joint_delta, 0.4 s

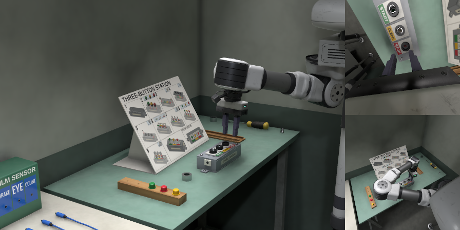R joints -63 104 92 135 84 84 -154, 583 -4 105, 1 10 -100, 99 -12 0, 34. Torso joints 629. Camera -209 1552 675, 54 -80 -28, -83 -56 -1

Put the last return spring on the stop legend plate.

R692477490480483481407500
